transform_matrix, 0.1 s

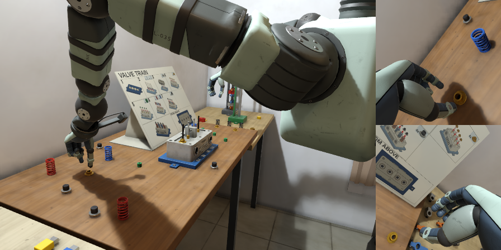R 676 -309 154, 0 1 -100, 98 18 0, 30, tips 13 18 105, 18 61 105, 3 61 105, -10 61 102. L 561 334 42, 2 -11 -99, -98 -20 0, 17, tips 12 -19 105, 13 -60 106, 6 -37 62, -8 -34 55. Base. Camera -137 584 350, 72 -64 -27, -66 -75 3
right matrix: -0.176 0.984 0.003 0.676 0.984 0.176 0.007 -0.309 0.007 0.004 -1.000 0.154; gripper: 0.030; thumb: 0.013 0.018 0.105; index: 0.018 0.061 0.105; middle: 0.003 0.061 0.105; ring: -0.010 0.061 0.102
left matrix: 0.199 -0.980 0.021 0.561 -0.974 -0.200 -0.107 0.334 0.109 0.001 -0.994 0.042; gripper: 0.017; thumb: 0.012 -0.019 0.105; index: 0.013 -0.060 0.106; middle: 0.006 -0.037 0.062; ring: -0.008 -0.034 0.055
base: 0.000 0.000 0.000

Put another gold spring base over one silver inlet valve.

right matrix: -0.176 0.984 0.003 0.676 0.984 0.176 0.008 -0.310 0.007 0.005 -1.000 0.154
left matrix: 0.197 -0.980 0.022 0.561 -0.974 -0.198 -0.106 0.333 0.109 0.000 -0.994 0.042
